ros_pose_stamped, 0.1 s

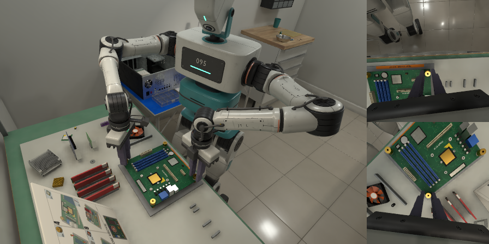R 524 -48 61, 0 0 -100, 89 45 0, 23. L 403 198 60, 0 1 -100, 16 99 0, 23. Base. Camera 844 436 703, -63 -45 -63, -62 78 7
right_pose: {position: {x: 0.5237, y: -0.0482, z: 0.0615}, orientation: {x: 0.525, y: 0.851, z: 0.001, w: 0.000}}
right_gripper: {position: 0.0228}
left_pose: {position: {x: 0.4033, y: 0.1980, z: 0.0601}, orientation: {x: -0.078, y: -0.997, z: -0.002, w: 0.001}}
left_gripper: {position: 0.0227}
base: {forward: 0.0000, left: 0.0000, turn_left: 0.000}

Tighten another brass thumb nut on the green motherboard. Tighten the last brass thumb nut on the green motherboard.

right_pose: {position: {x: 0.5237, y: -0.0482, z: 0.0615}, orientation: {x: 0.295, y: 0.955, z: 0.001, w: 0.000}}
left_pose: {position: {x: 0.4033, y: 0.1980, z: 0.0601}, orientation: {x: 0.174, y: -0.985, z: 0.000, w: -0.002}}
